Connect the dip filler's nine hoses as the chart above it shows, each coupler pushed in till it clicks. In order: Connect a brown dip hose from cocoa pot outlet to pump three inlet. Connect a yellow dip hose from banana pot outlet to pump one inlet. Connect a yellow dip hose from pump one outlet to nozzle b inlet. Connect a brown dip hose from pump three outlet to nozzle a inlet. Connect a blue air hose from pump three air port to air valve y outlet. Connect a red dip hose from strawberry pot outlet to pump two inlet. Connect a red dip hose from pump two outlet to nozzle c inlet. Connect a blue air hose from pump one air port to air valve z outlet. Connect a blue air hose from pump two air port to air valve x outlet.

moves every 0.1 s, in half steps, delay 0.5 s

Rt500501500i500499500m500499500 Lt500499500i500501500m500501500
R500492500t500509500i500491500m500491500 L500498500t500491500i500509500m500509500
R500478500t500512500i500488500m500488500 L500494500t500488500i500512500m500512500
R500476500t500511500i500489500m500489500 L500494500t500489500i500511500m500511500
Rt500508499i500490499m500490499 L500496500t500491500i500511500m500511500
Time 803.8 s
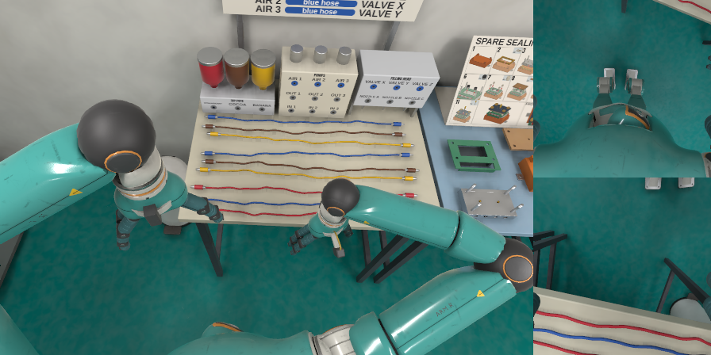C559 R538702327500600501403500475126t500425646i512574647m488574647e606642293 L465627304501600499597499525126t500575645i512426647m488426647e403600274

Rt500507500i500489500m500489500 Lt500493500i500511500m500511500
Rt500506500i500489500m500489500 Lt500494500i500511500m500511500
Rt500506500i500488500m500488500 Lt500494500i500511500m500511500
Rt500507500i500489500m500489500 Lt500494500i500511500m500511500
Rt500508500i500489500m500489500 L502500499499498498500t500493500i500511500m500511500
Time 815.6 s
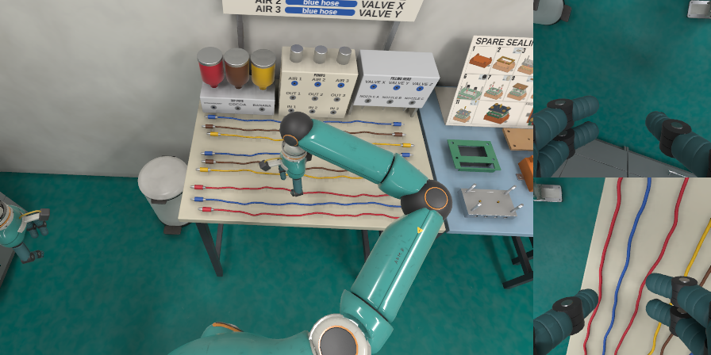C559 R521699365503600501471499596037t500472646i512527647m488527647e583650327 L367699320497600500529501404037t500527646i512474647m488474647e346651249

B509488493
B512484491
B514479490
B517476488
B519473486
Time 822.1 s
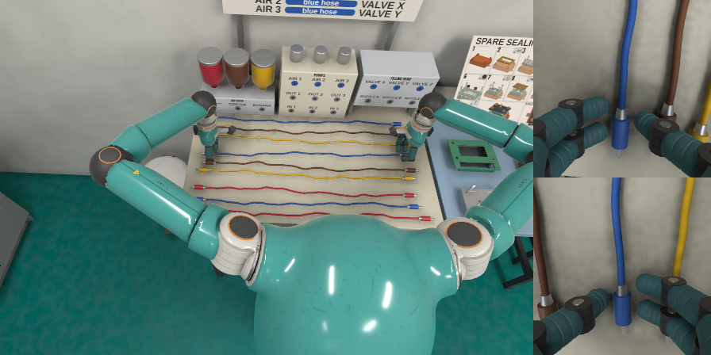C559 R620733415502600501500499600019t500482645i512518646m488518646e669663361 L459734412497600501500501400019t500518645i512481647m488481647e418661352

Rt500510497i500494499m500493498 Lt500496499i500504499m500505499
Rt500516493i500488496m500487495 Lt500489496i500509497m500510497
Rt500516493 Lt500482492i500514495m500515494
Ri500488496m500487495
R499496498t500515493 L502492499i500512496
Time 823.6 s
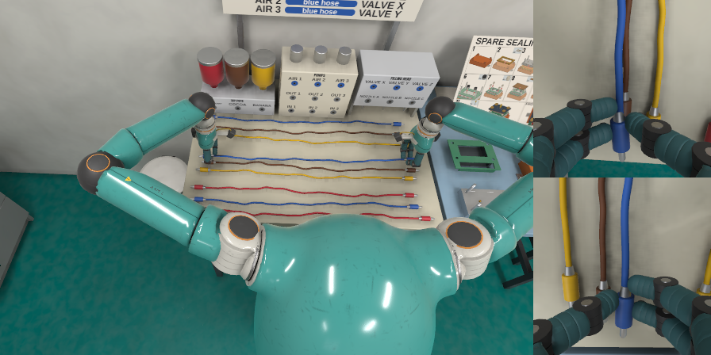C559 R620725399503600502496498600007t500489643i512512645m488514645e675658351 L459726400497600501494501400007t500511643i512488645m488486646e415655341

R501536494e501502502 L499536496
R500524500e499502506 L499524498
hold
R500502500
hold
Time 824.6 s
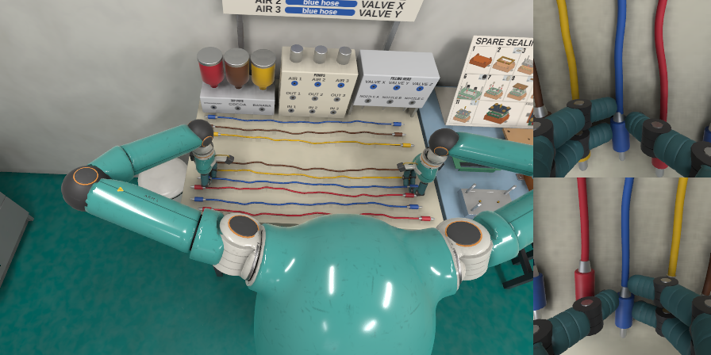C559 R620733384503600501492499600007t500489643i512512645m488514645e679657343 L459734388497600501488500401007t500511644i512488645m488486646e412654334

R500454542500502500500t500486503i500511502m500510502 L500454542502498499500t500512502i500490501m500491501
R499472577t500493501i500506501m500506501 L499474574500496500500t500506501m500495501
R496488601500504500500t500498500m500502500 L499488599500496500500t500502500i500498500e521524571
R496492608 L500490606500496500500e529520575
R497490606502504499500t500501500 L498488604500494500500
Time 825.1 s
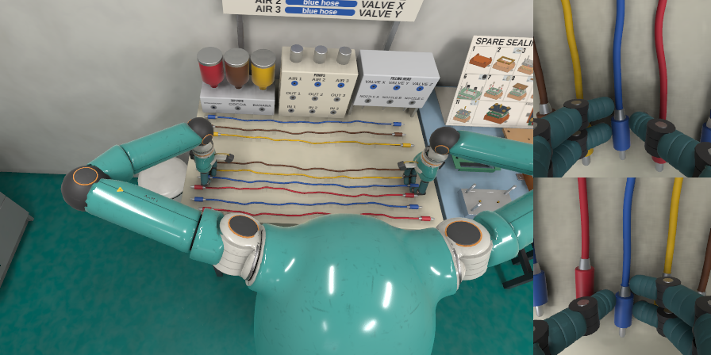C559 R620729385503600501492499600020t500481644i512518646m488519646e679656343 L459730389497600501488500401021t500519645i512482646m488481646e412653334

R499492602502506499500 L499492602500494500500
R497492603502506499500e454508560 L497494603503494500500
R496502601502506499500 L496502601501494502500
R495506590502506499500 L495506590501494502500
R497506576503506500500 L496506574503494500500
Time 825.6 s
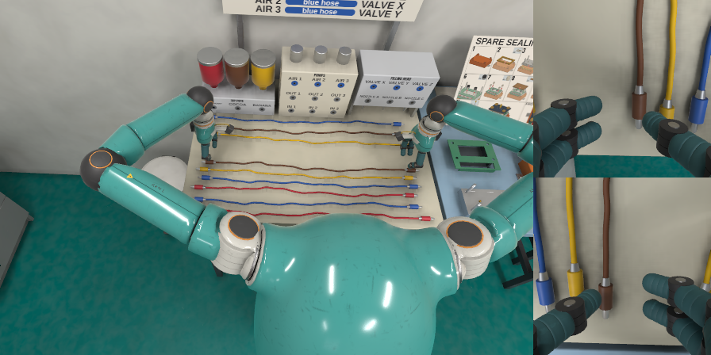C559 R620724409502600500496500600032t500475645i512524647m488524646e671659357 L458725413498600500492500400031t500525646i512476647m488476647e418658351

R498506548 L498506546
L498504518
R500500503502500499500
hold
R500502500t500502500i500498500m500499500 L500502500t500498500i500501500m500503500
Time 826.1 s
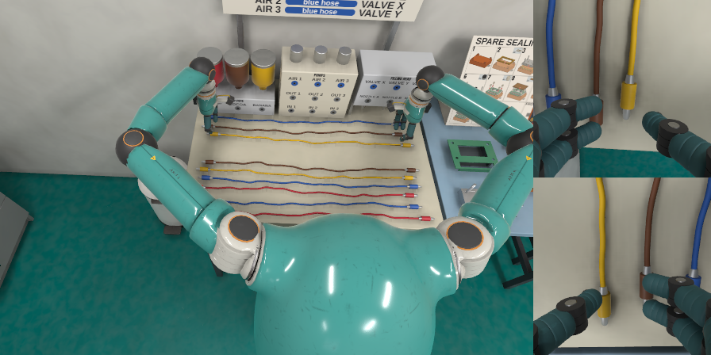C559 R619724432503600500501500600031t500476645i512524647m488524646e661662370 L457725436498600500497500400031t500525646i512476647m488476647e428663366

R500520500500502500500t500505500i500495500m500496500 L501520502500502500500t500495500i500505500m500506500
R499544498500504500500 L502544503500504500500e503512505
R499552498t500505500i500495500m500496500 L501550502500504500500t500495500i500505500m500505500
R497540500t500501500i500499500m500499500 L501538502t500497499i500502499m500503499
R500522500t500506498i500495499m500496499 L500522500t500499500i500501500
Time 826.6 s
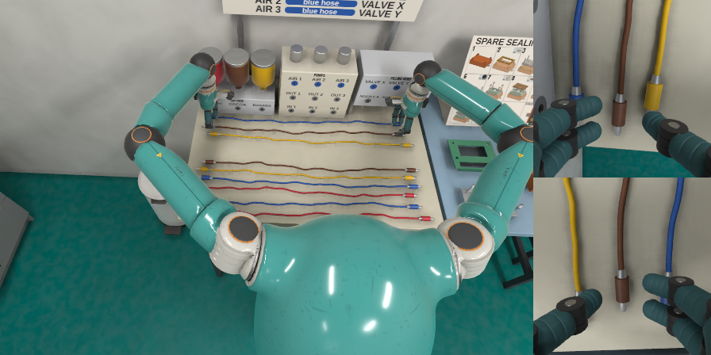C559 R618725436502600501502499600031t500476645i512524647m488524646e657664373 L457726440497600501498501400031t500524646i512476647m488476647e432665370

Rt500501500i500499500m500497500 Lt500496499i500503499m500504499
Rt500506498i500495499m500496499 Lt500492498i500507499m500507498
Rt500511496i500491497m500492497 Lt500487495i500511496m500511496
Rt500515494i500488496m500490496 L500508503t500502502i500499501m500498501
Rt500516492i500487495m500487495 Lt500506502i500501501
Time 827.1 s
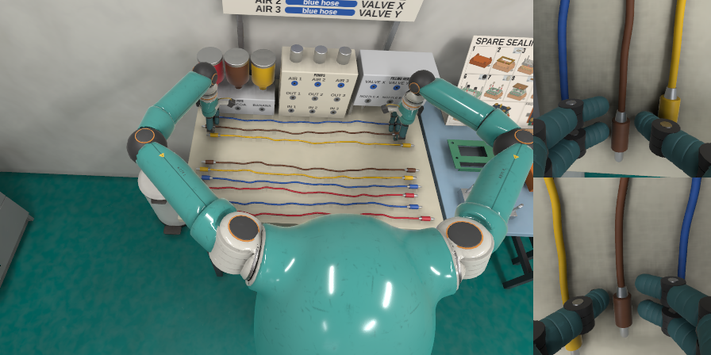C559 R618733436502600501504499600020t500482645i512518646m488520646e657668374 L457735440498600501496501400018t500518645i512482646m488483646e432668370

Rt500514493i500489496 Li500501502
Rt500514494i500489496
Li500503501
Li500504500m500499500
Li500504500
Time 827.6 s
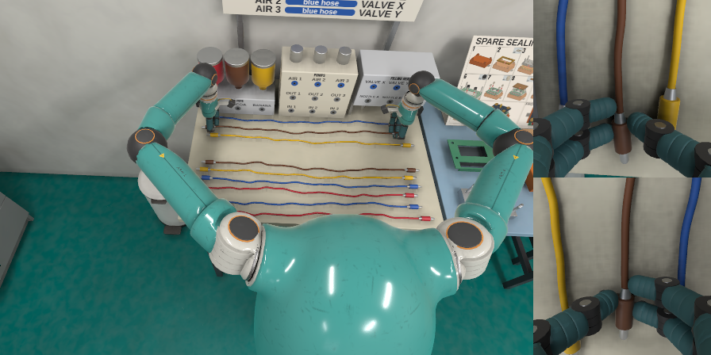C559 R618734437502600501504499600007t500489642i512512644m488515645e657668374 L457735440498600501496501400011t500513644i512486646m488485646e432668370

Li500505500
Li500504500
Li500504500
Li500504500
Li500504500
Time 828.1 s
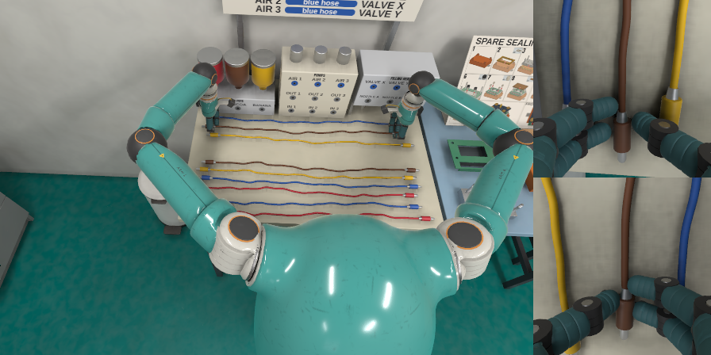C559 R618734437502600501504498600007t500490643i512512644m488515645e657668374 L457735441498600502496502400013t500516644i512489646m488484647e432668370

Li500504500
Lt500500501i500501500m500501500
Lt500492498i500507497m500508498
Lt500484494i500513494m500514495
Lt500481491i500516492m500516493
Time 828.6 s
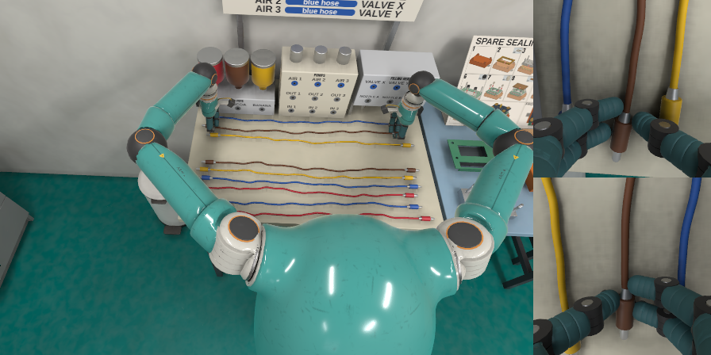C559 R618734437502600501504498600007t500490643i512512644m488515645e657668374 L457735441498600502496502400011t500517644i512493646m488484646e432668370

R499496498 L500498500m500515494
R496474498 L504474499498502501500t500482492
R487452495500492500500 L508452494500508500500t500484493i500513494m500513495
R473446487500478500500e496470501 L513446483501520502500t500489496i500509496m500510497
R463460480499468498500t500510496i500491497m500490497e492474503 L514458475500530503500m500510496
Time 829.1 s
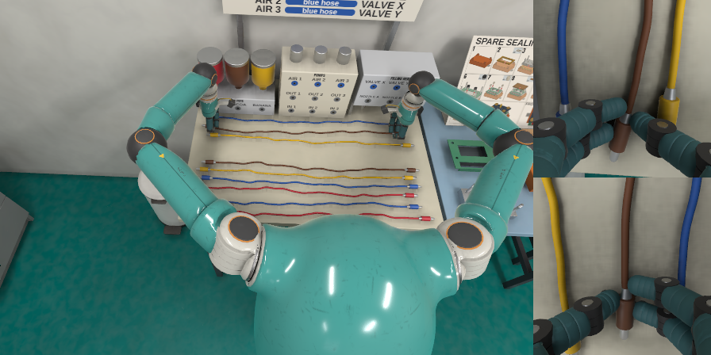C559 R618734437502600502504498600007t500490643i512512644m488515645e657668374 L457735440498600501496501400007t500515644i512496646m488487646e432668370

R459472477499464498500t500508497i500492498m500491498 L514470475500534500500t500488495
R459480477500464500500 L511478475499536498500i500510495m500511496
R459482477500464500500t500510496 L513482473498536501500
R461484476500464500500 L513482473498536501500
R461486476500464500500i500491497m500490497 L511482475500536500500
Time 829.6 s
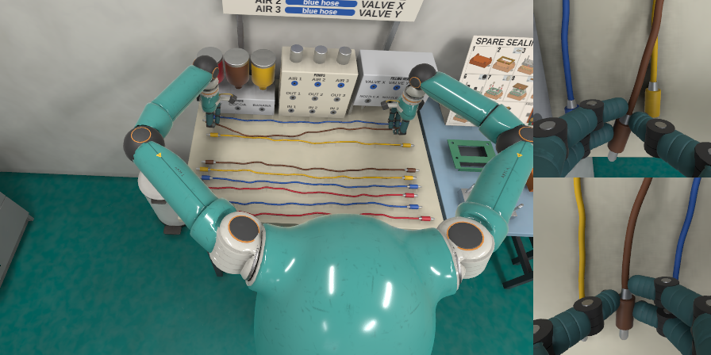C559 R614725435502600501493499600007t500490643i512513645m488515645e657664374 L459726438497600502486501401006t500514644i512496646m488486646e431665369

R460486479498464501500 L513484476500534500500
R458488483498464501500 L512486479500534500500
R459490487500464500500 L514490485498536501500e498486494
R459494490500464500500 L515492490498536501500e500488497
R456496497500464500500 L515494494500536500500
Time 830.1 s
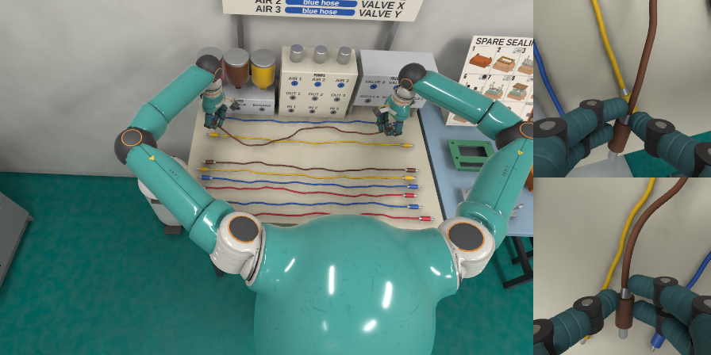C559 R603719428503600503461499592007t500489644i512513646m488515646e655661374 L463720431498600502454500411006t500514644i512496646m488486646e428662366

R454502501499462498500 L516502498499536498500
R453500509500462500500 L516500506500534500500
R452504512500464500500 L517504510500534500500
R452506515502464499500 L517506513500536500500
R452506515502464499500e461502521 L518508514500536500500
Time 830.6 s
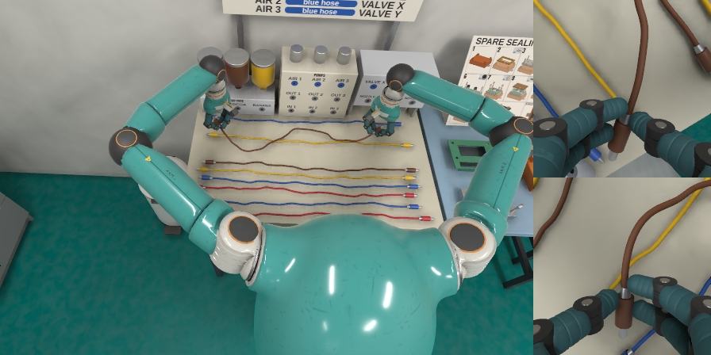C559 R592717425502600503433499574007t500489644i512512646m488514646e651660377 L466716427498600502428500431006t500514644i512496646m488486646e427659363

R453508517500464500500e458500520 L518508514501534502500
R451508518500464500500 L518508514501534502500
R452508519500464500500 L517506517500536500500
R455514520500464500500 L516514518500536500500
R461522525503466500500 L513522525501534502500
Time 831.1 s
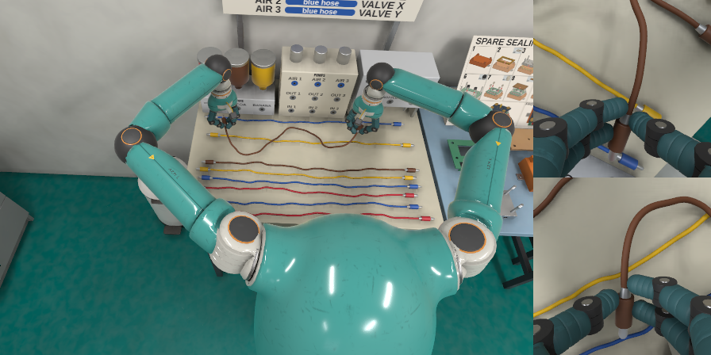C559 R579717427502600504411499546007t500489644i512512646m488514646e641662383 L471717429499600502409500459006t500514644i512496646m488486646e429660366

R469530532503468500500 L512532531501532502500
R477536533500470500500 L510536532500528500500
R488536531500476500500 L505534531500522500500e521512519
R493528522500486500500 L503526522500514500500
R497512510 L503512510
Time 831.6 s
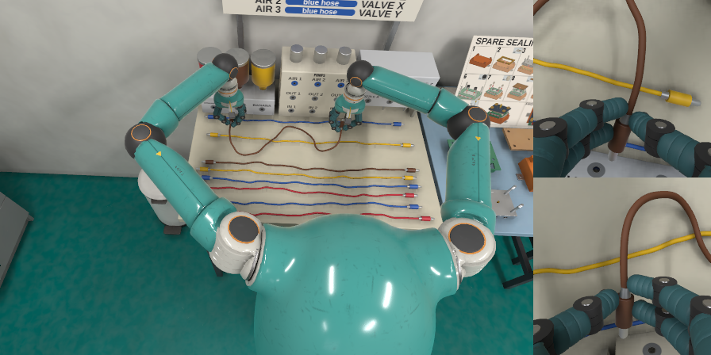C559 R566721433500600505401500512007t500489644i512512646m488514646e627664388 L475721435500600503400500493006t500514644i512496646m488486646e433664371

R500500503503498500500
hold
R500500500500500500500
hold
hold
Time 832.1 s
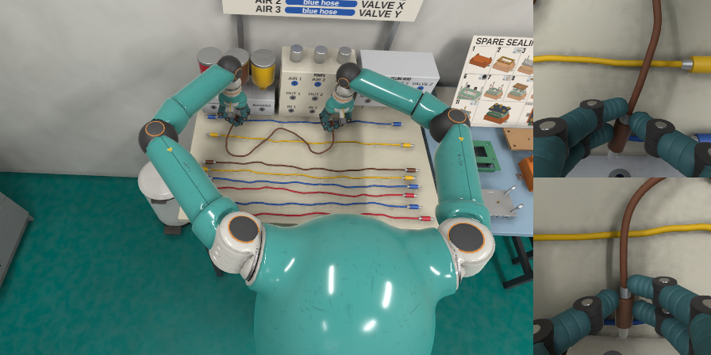C559 R562728439500600504400500494007t500489644i512512646m488514646e621668390 L477728441500600502401500511006t500514644i512496646m488486646e438667376

R506498508t500513494i500489496m500488495 L502502503503490500500t500487494i500511495m500512495
R511498519502500499500t500514494 L503502508503482500500t500485494m500513495
R512498523i500488495m500487495 L504502509502478499500i500512495
R511498522503498500500 L505502511502476499500i500512494
R508498514 L505502511503476500500
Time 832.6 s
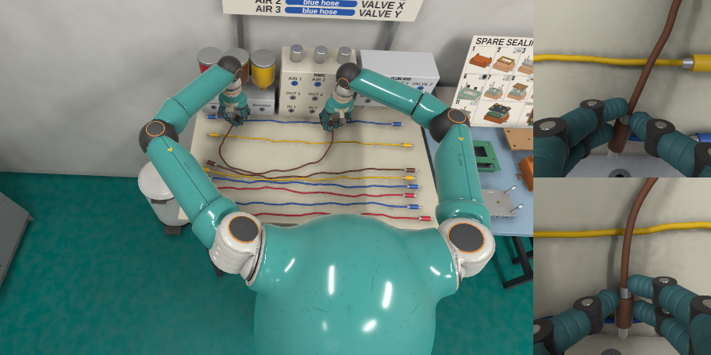C559 R562728440500600505400500493007t500489644i512512646m488514646e621668390 L477728441500600502401500511006t500514644i512496646m488486646e438667376

L504500509503478500500
R500500503 L504500509503478500500
L504502509502478499500
R499500506 L503502510502486499500
R501500509 L500502507
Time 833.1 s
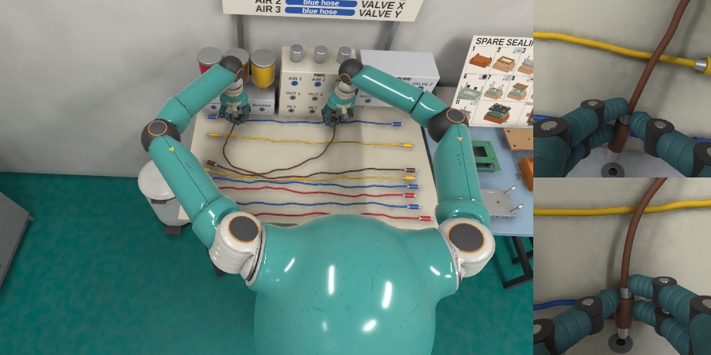C559 R565728444500600506400500493007t500489644i512512646m488514646e620668390 L478729443500600504400500493005t500514644i512497646m488487646e439668377

R501500512 L500500507
R499498513 L500500507
R500498510 L500500510
Rt500517492i500486494m500485494 L499500513
Rt500519490i500484493m500483493 L500500510
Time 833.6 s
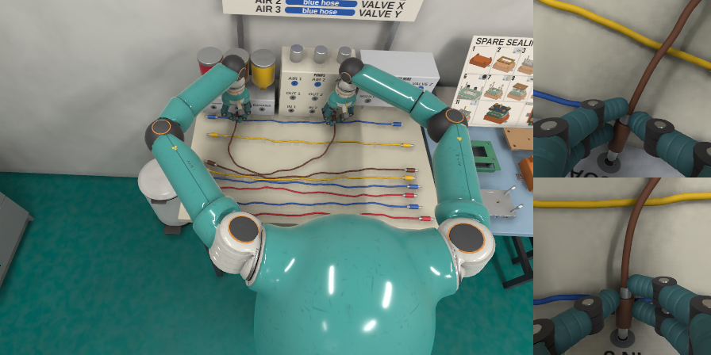C559 R565728446500600506400500492006t500489644i512512646m488514646e619669390 L479729446499600506403500476005t500514644i512497646m488487646e441668378

Rt500521488i500482492m500481492 Lt500482492i500514493m500516494
Lt500480490i500516492m500518493
Lt500478488i500518490m500519491
R501500504t500523487i500480491m500479491 L500500507t500475486i500520489m500521490
R500500514504500499500t500525486i500479490m500478490 L500500517t500474485i500521488m500523489
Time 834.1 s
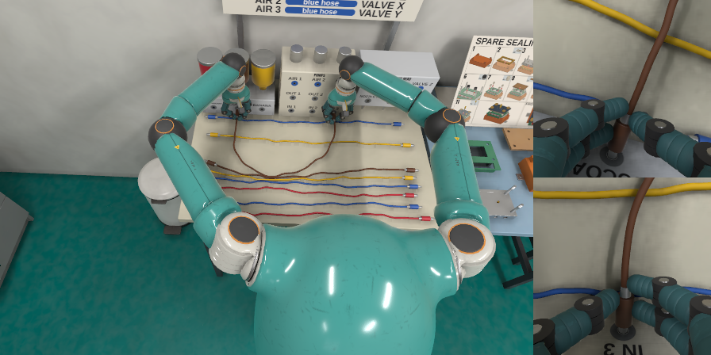C559 R565728447500600506400500492006t500490644i512512646m488514646e618669391 L479729448499600506403500477005t500514644i512497646m488486646e443669379

R500500524510500500500t500525485m500478489e496492501 L500500527t500474485
R501500526m500477489 L499500526
R501500526 L500500524
R500504520 L500504520
L499502516
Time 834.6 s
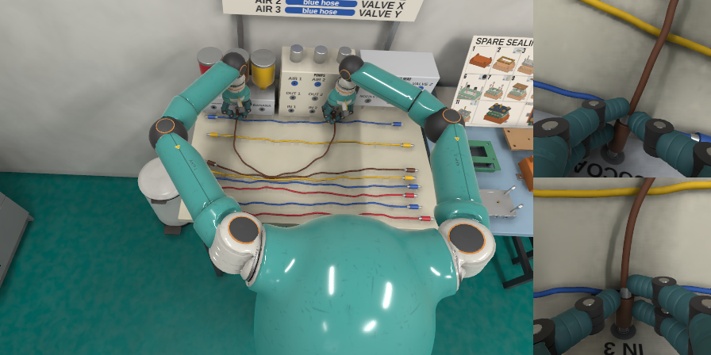C559 R565728448500600507400500492005t500490644i512512646m488514646e617669391 L479729449499600506403500477004t500513644i512498646m488487646e444669380

R501504509 L499502508
R502504499 L498502501
L499502498
hold
hold
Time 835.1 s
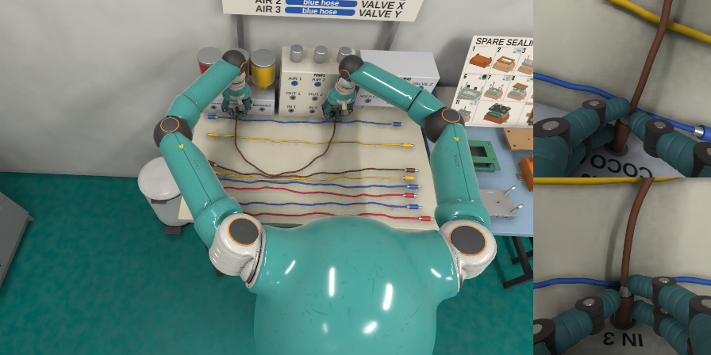C559 R565727449500600509400501492005t500490644i512512646m488513646e616668391 L479729450499600506403500478004t500513644i512498646m488487646e446669381

R501502502m500479490 L501502502i500520488
R500500500t500516491i500486493m500486493 Lt500482491i500511493m500515493
Rt500499498i500501498m500499498 Lt500498498i500493499m500501498
R500496497t500487502i500511501m500509501 L502496499t500510501i500480501m500491500
R502472489500502500500t500485502i500512501m500511501 L500472490498498501500t500512502i500481501m500490500
R505448477500506500500t500485502i500511501m500511501 L500446480498496501500t500513502i500483501m500489500
R520452469500516500500t500493501i500505500m500505500 L494448475500486500500t500506501i500492500m500494500e482468486
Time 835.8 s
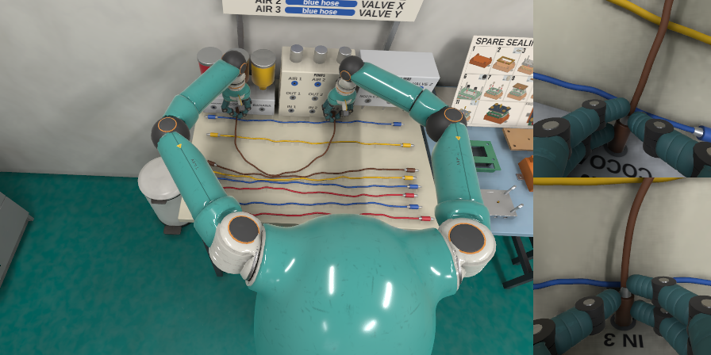C559 R565727449500599510400500492005t500490643i512512646m488513646e618668391 L479729450499600507403500477004t500513644i512498646m488487646e444669380

R537474469498528501500t500498500i500502500 L490468475499476498500t500501500i500497500m500498500
R544492476498536501500t500501500 L486486480499472498500
R545502480498538501500 L487498485499472498500
R545502480497538502500 L486502488499472498500m500501500
R545502480497538502500 L488502487499472498500
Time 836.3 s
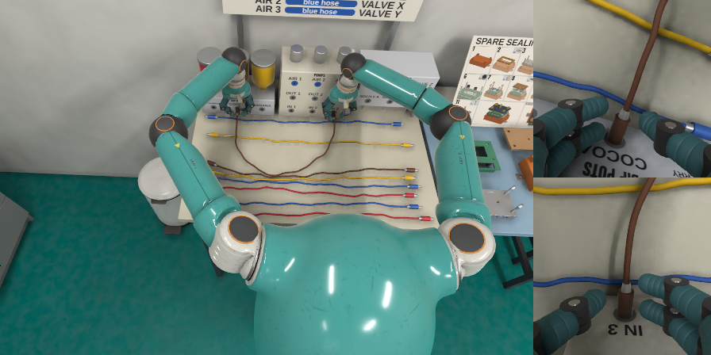C559 R565722447500599511400500494028t500477645i512522646m488523647e621665390 L479723448498600506403500476028t500523645i512479646m488478646e443666379

R544502483498538501500e538492485 L486502488499470498500
R544502483498538501500 L486502488499470498500
R544502483498536501500 L486504488499472498500
R544500483498536501500 L487502489499472498500
R544502483498538501500 L487504489499472498500e491492491
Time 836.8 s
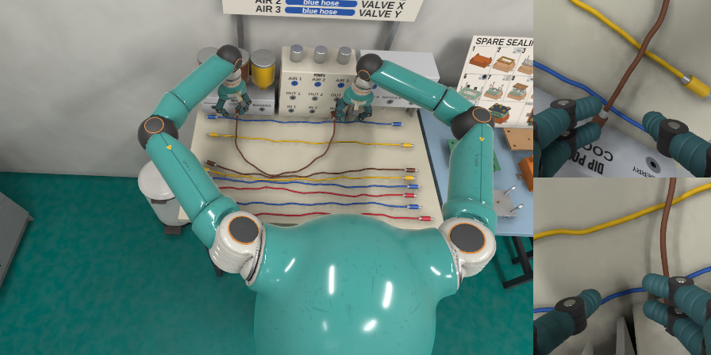C559 R576718440502600510403499525032t500475645i512524646m488524646e633663387 L476719443498600506412501453032t500525645i512476646m488476646e438663376

R544502483498538501500 L486504488499472498500
R544504483498536501500 L486504488500472500500
R544506483497536502500 L486508488497472500500
R546504485498538501500 L487504489499472498500
R544506486498538501500 L486506490499472498500
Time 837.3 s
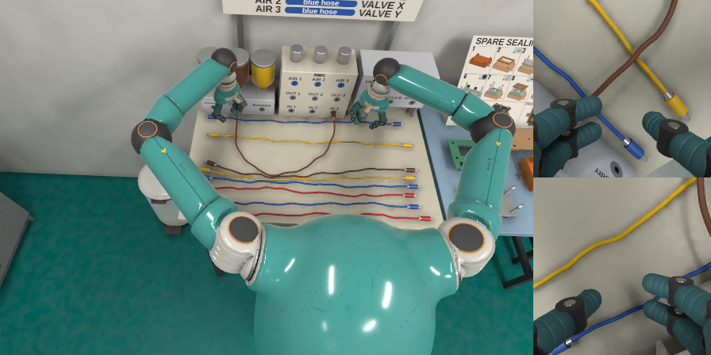C559 R588719435503600508418498557032t500475645i512524646m488524646e643662382 L472720440497600504428501431031t500525645i512476646m488476646e435663373

R544508486498538501500 L486508490500472500500
R545508487500538503500 L487510492500472500500
R545510487500536503500 L487510492499472498500
R545510487498536501500 L487510492499470498500
R543510489498536501500 L487510492499470498500
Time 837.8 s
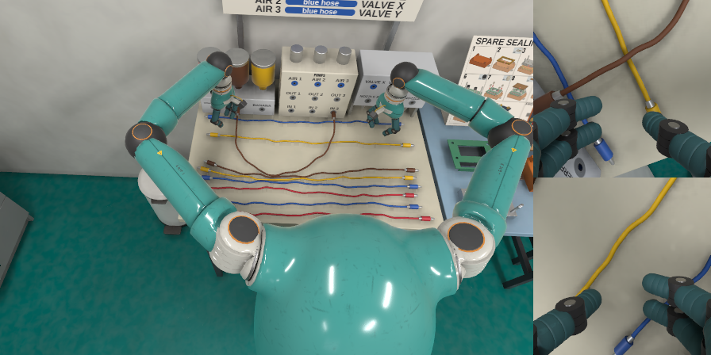C559 R601720431504600505442498582032t500475645i512524646m488524646e652662376 L469721436497600503448501415031t500525645i512476646m488476646e432663370

R543512489498538501500e524494475 L488510494499472498500
R546512489498538501500 L488512494499472498500
R542508490498534501500 L487510492500474500500
R527506493498522501500 L491506494500484500500
L496502498500494500500
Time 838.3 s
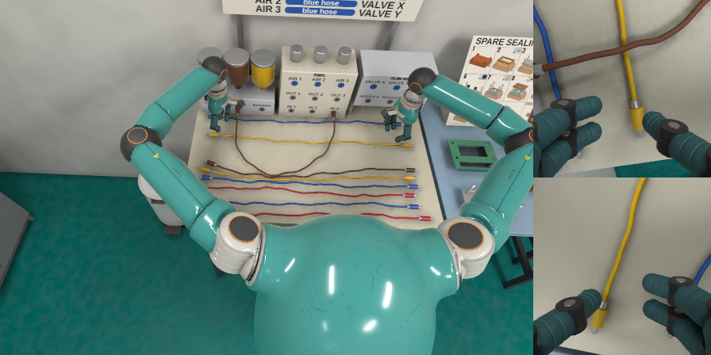C559 R614722427503600503477498597032t500475645i512524646m488524646e662662369 L465724434497600502475501403031t500525645i512476646m488476646e430663367

hold
hold
R497526500500500500500t500504500i500496500m500496500 L500526497500502500500t500496500i500503500m500503500
R496550501500502500500t500505500m500495500 L501550494500504500500t500495500i500504500m500504500
R496552501i500496500 L500552497t500495500i500504500m500504500e500510500
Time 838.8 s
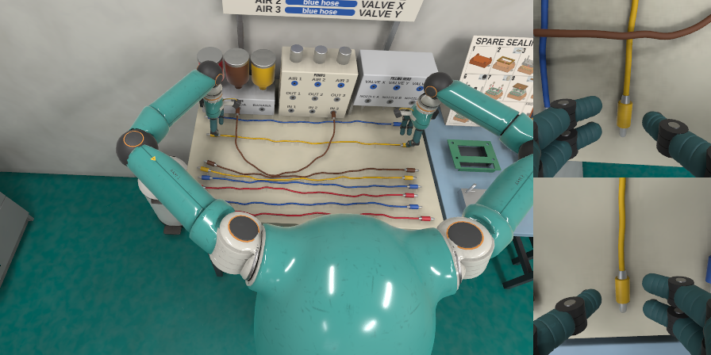C559 R624724425502600501504499600032t500475645i512524646m488524646e666661364 L462726432497600501496501400031t500525645i512476646m488476646e428664366

R500534503t500504500i500495500m500495500 L500534500500502500500t500496500i500504500m500504500e501506502
R500516500t500505499i500496499m500496499 L500514500i500501500m500501500
Rt500512496i500491497m500491497 L499512498t500491497i500506498m500506498
Rt500519492i500486495m500486495 Lt500485494i500511496m500511496
Ri500487496 Lt500482492i500514495m500514495
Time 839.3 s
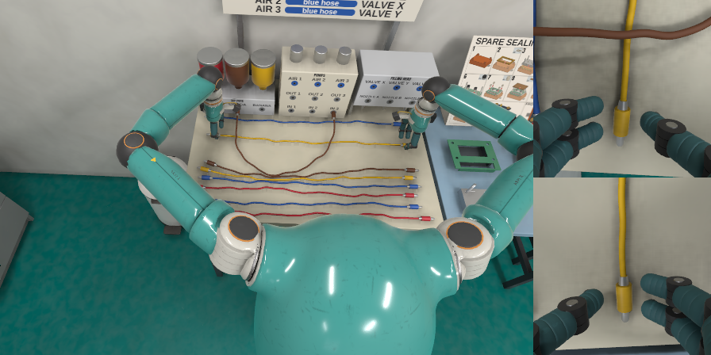C559 R623731425503600500505500600025t500479645i512521646m488521646e665665365 L462733431497600501494500400025t500521645i512479646m488479646e428666366

Rt500510496i500492498m500491497 Lt500488495i500510497
Rt500513494i500491497m500489496 Lt500486494i500510497m500512496
Rt500514494i500490497m500488496 L500504500i500510497
R499486498 L502486499
R495462496i500489496 L505462497i500511496m500513496
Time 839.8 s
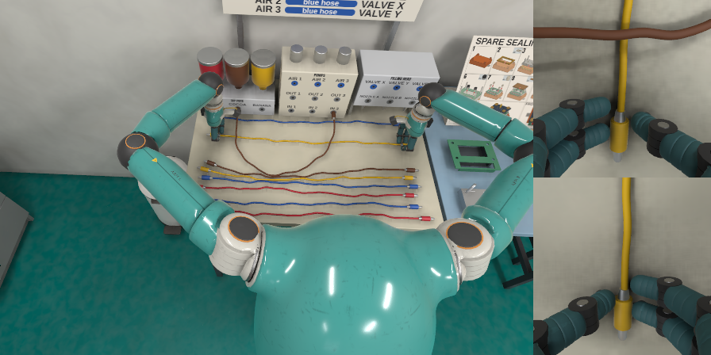C559 R623734425502600501505499600008t500488643i512513644m488514645e665666365 L462735431497600501494500400011t500513643i512485645m488485645e428667366

R494440477t500514493m500486495 L506440474
R493434449 L504434443
R495442425 L501438418
R496450415e533460447 L500446407
R498454411 L499452402t500486493i500512495m500514494
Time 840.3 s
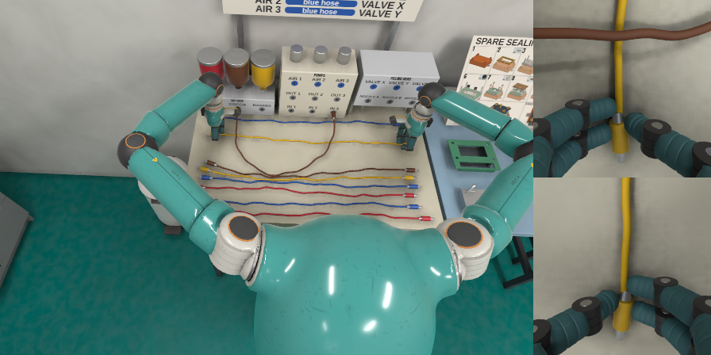C559 R623733425503600500505499600006t500489642i512512645m488514645e666665365 L462734431497600501494500400007t500510642i512487645m488485645e428667366

R497454409 L499454402
R495456407 L498454401
R490456411498498501500 L499452402499502498500
R473466438501486502500 L509464430499514498500
R451480473502474503500 L518478467500526497500
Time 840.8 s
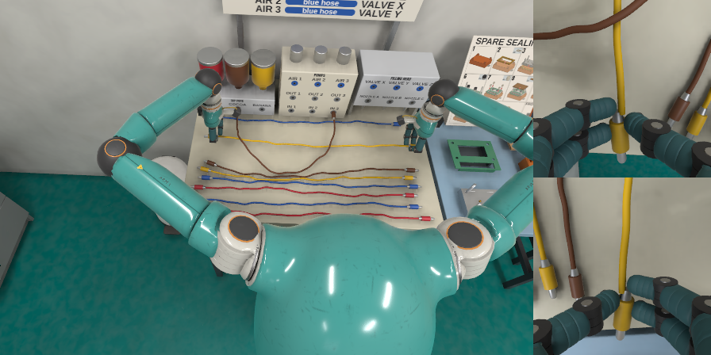C559 R621718411503600501505498600006t500490643i512512645m488514646e671657357 L463719416497600501494501400007t500510642i512488645m488485646e421658355

R437496508503466505500 L524494503500534497500
R435504529503464505500 L524504527500536497500
R435508539506462505500 L526508536503534498500
R436508541506462505500e466510556 L526508536503534498500e513506535
R436510538506464505500e466510552 L526510536503536498500
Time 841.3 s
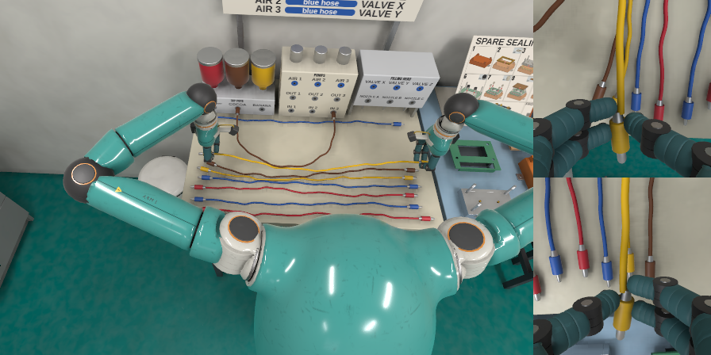C559 R618706388502600503501497600006t500490643i512512645m488514646e677650344 L464707392498600502490502401006t500510642i512488645m488486645e414649336

R436510538506464505500e464514550 L525510539505536497500
R435510539506464505500e462518550 L525510539505534497500
R433508540507462507500e459516546 L527508537505534497500
R430512540507462507500e454512545 L528510539503534498500
R429514541506464505500e452520547 L528514539502536496500
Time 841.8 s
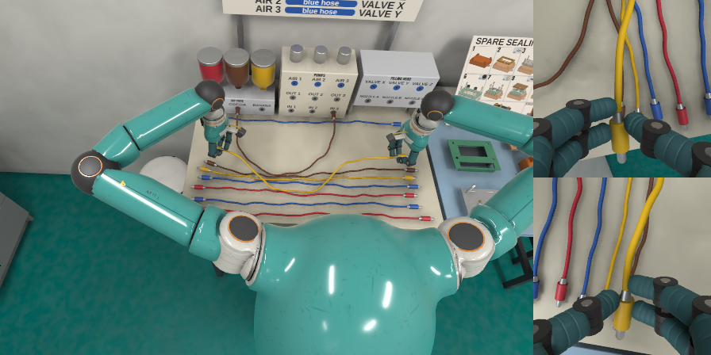C559 R601707395497600507468492595006t500490643i512512645m488514646e669653358 L471707397501600504459504409006t500510642i512488645m488486645e416651343

R424512545508464504500e445520547 L529512543505536497500t500490496i500508497m500511496
R422516546508464504500e439522546 L531516544505534497500t500491497i500507498m500509497
R419514548507464507500e439520541 L533514546505534497500
R418516547507464507500e436522538 L531516544503534498500
R416516548508464504500e430520536 L533514546503534498500t500490496i500508497m500511497
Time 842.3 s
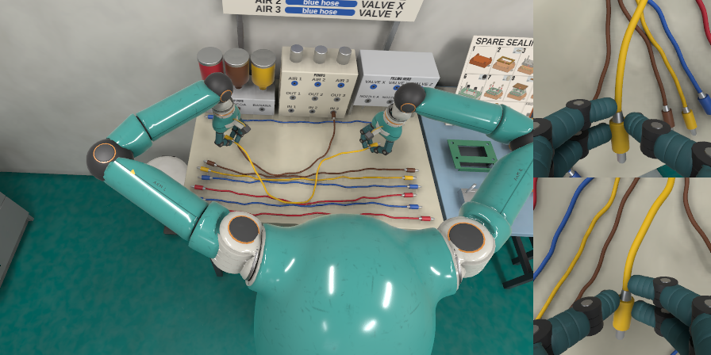C559 R583710406489599510439485578006t500489643i512512645m488514646e658657371 L478710408506600506432508427006t500510642i512488645m488486645e420654353

R416516548508464504500e429518531 L533516546505534497500
R416516548507464507500e427518528 L531516547505536497500
R419516548507464507500 L531516547505536497500
R421516551509464506500 L531518547505534497500
R426522551508464504500 L529526548505534497500
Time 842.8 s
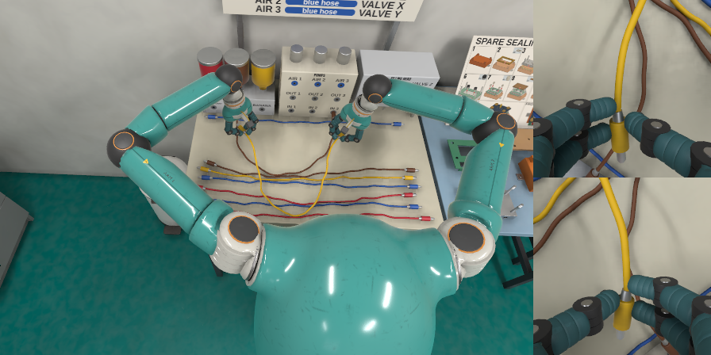C559 R559714419480597511416477549006t500490643i512512645m488514646e637663385 L487714421511599506411513456007t500510643i512488645m488485646e428660366

R442528549506466505500 L524534547504532499500
R459534546506470505500 L516542543504528499500
R476536539506476505500 L511542536503522498500
R485532530505482504500 L508536529503518498500
R493520517504490502500 L504522517
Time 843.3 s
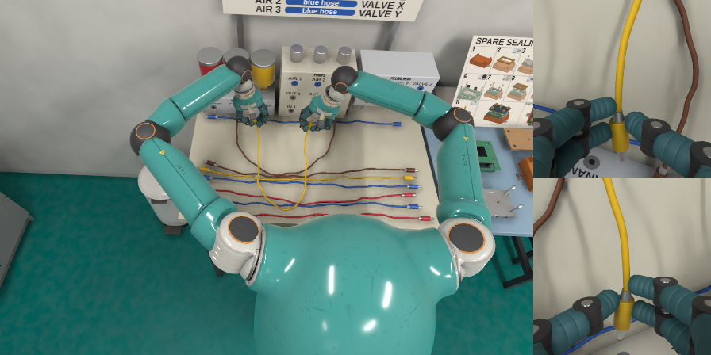C559 R537719432472596508406471517006t500490643i512512645m488514646e615669391 L495719433517598504402517487007t500510644i512488645m488486647e438666375

hold
hold
L500500500
R501500502 L500500500500502500500
R502500506503496500500t500517492i500485494m500483493 L500500503503504500500t500487494i500511496m500513495
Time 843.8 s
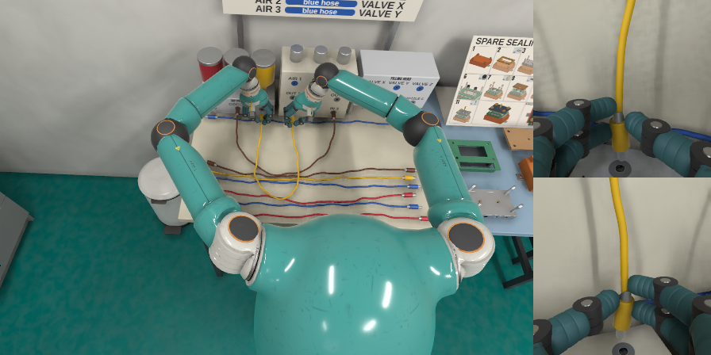C559 R528727441468594505405468495006t500490643i512512645m488514646e605674392 L499728443519598503402519508007t500510644i512488645m488486647e444671380

R502500516507488500500t500518491 L500498510506506501500t500486494
R503500522509486499500 L498498514507508500500
R502500516i500484493m500482492 L500500514m500514495
R500500507t500518491 L500502514i500512495
R500500507 L503500515t500486493m500514494
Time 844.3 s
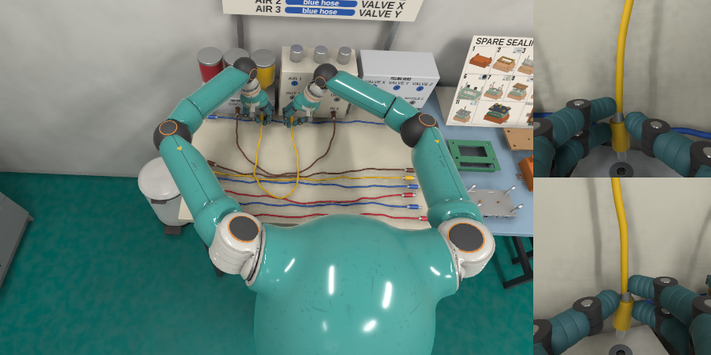C559 R528728442467594505406468493006t500490643i512512645m488514646e604675391 L499730443519598503402519510007t500510644i512488645m488486647e445672381

R501500512 L502498513
R499500513 Lt500483492i500514494m500516493
R499500513500498500500 L499500506t500481490i500516493m500518492
Lt500479488i500518492m500520491
hold
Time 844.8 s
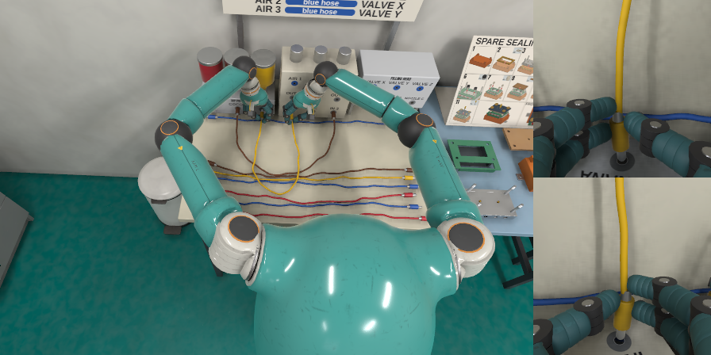C559 R528728446467594507406469485006t500490643i512511645m488514646e602675391 L499730447520598506403519515006t500510644i512488646m488486647e446673382

hold
R500500517506502501500t500521488i500482491m500480491 L500500517t500477487i500519491m500522490
R501498529510502500500t500523487i500480490m500479490 L501500529t500476486i500521490m500523489
R501500526 L503500528
R503500525m500479490 L501500526
